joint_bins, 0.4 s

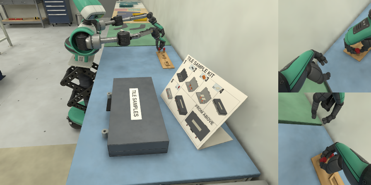R joints 104 -1 -91 41 86 -54 10, 703 87 51, 0 1 -100, 83 56 0, 12, tips 16 33 124, 24 60 125, 6 60 125, -10 40 62, -21 39 55. L joints 105 37 -79 59 82 -65 6, 726 232 124, 0 0 -100, -96 29 0, 32, tips 15 -23 124, 23 -71 126, 6 -70 125, -10 -40 66, -22 -39 60. Torso joints 175. Base. Camera 346 -1432 627, 9 81 -58, 99 -10 0

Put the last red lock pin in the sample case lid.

134 127 133 126 130 120 126 0 127 128 129 128 128 128 128 128 128 128 129 125 127 129 126 128 128 128 128 128 128 128 87 128 128 128 128 128 128 128 128 128 128 128 128 128 128 128 128 128 128 128
